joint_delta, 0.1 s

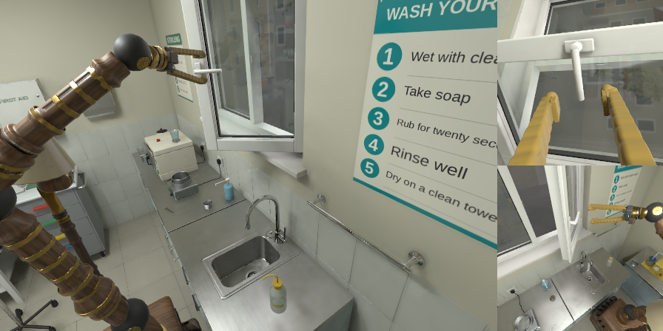R joints 2 -17 79 44 56 -133, 571 166 984, 80 55 -25, 17 20 97, 70. Camera 204 -814 1083, 43 77 -47, 85 -52 -8

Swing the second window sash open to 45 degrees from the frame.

done
